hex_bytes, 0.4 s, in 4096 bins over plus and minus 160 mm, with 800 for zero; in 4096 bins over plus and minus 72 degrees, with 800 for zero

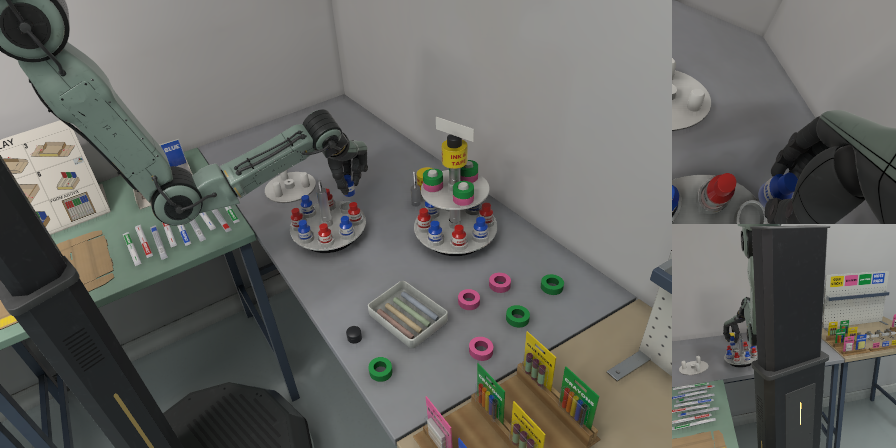R -80 788 1162, 0 100 0, 39 0 92, 23, tips 20 33 148, 31 76 149, 8 75 150, -13 52 67. Base. Camera 893, -9 62 78, 99 14 0

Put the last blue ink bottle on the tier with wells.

8206FB8A07FE7FF6FFEEA800800800800800800800800800800800800800800800
